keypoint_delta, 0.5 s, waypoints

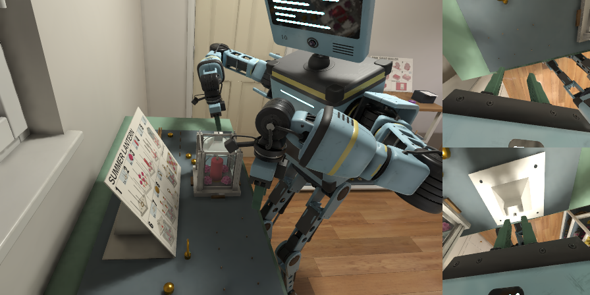R 34 534 1082, 25 97 1, -5 0 100, 21. L 128 422 487, 0 100 0, 35 0 93, 47. Base. Camera 1514, 4 51 86, 100 -8 0

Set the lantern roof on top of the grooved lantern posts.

R501546499502501463498500538 L500500500
